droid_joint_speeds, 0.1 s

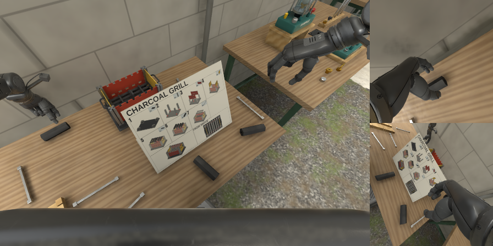R joints 107 69 -105 96 124 -65 -51, 441 -300 1102, 0 0 -100, 32 95 0, 40, tips 15 19 124, 23 74 126, 7 74 125, -10 41 67, -21 39 60. L joints 77 56 -116 41 110 -51 23, 467 581 846, -34 -28 -90, -69 -57 45, 64, tips 15 -7 125, 24 -85 125, 6 -86 125, -10 -41 66, -21 -39 60. Torso joints 379. Base. Head 0 58. Camera 61 1 1457, 53 0 -85, 0 -100 0

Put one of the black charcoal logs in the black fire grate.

[0.00, 0.00, 0.00, 0.00, 0.00, 0.00, 0.00, 0.59, 0.000, 0.000, 0.000, 0.000, 0.000, 0.000, 0.000, 0.000, 0.000, 0.000, 0.000, 0.000, 0.000, 0.000, 0.000, -0.18, 0.00, 0.01, 0.09, -0.03, 0.18, 0.14, 0.40, 0.000, -0.009, 0.000, 0.000, 0.023, 0.000, 0.000, 0.022, 0.000, 0.000, 0.000, 0.000, 0.000, 0.000, 0.000, 0.000, 0.000, 0.000, 0.00, 0.00, 0.00]
